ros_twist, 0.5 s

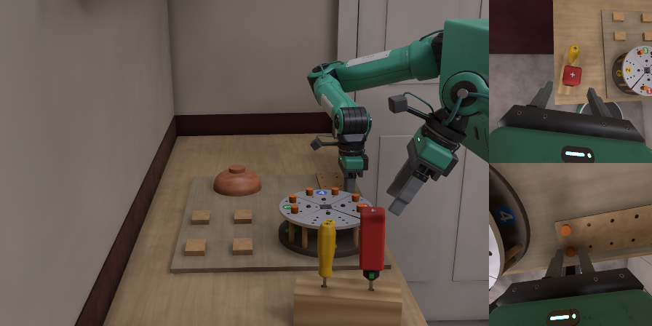R 386 -111 41, 1 0 -100, -6 -100 0, 31. L 435 415 252, 47 -12 -87, -25 -97 0, 70. Base. Camera 743 1322 635, -5 -95 -32, -100 6 -2

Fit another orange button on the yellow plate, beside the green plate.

right_twist: {linear: {x: -0.001, y: 0.001, z: -0.005}, angular: {x: 0.00, y: 0.00, z: 0.00}}
right_gripper: {position: 0.000}
left_twist: {linear: {x: 0.000, y: 0.000, z: 0.000}, angular: {x: 0.00, y: 0.00, z: 0.00}}
left_gripper: {position: 0.070}
cmd_vel: {linear: {x: 0.000, y: 0.000}, angular: {z: 0.000}}
